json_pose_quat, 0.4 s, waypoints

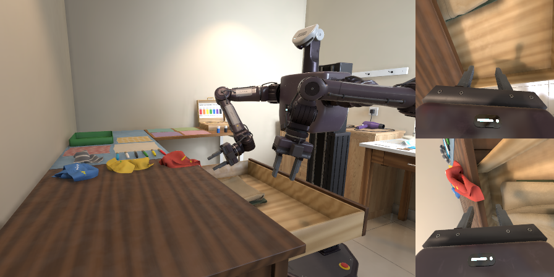R 495 -157 129, 88 -15 -45, -44 9 -89, 50. L 443 297 204, 17 -14 -98, -92 34 -21, 49. Base. Camera 957 872 451, -38 -91 -17, -92 39 0
{"right": {"position": [0.495, -0.157, 0.129], "rotation": [0.340, -0.545, 0.654, -0.399], "gripper": 0.050}, "left": {"position": [0.443, 0.297, 0.204], "rotation": [0.031, -0.563, 0.819, -0.106], "gripper": 0.049}, "base": [0.000, 0.000, 0.000]}

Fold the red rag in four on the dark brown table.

{"right": {"position": [0.528, -0.169, 0.118], "rotation": [0.337, -0.467, 0.662, -0.480]}}
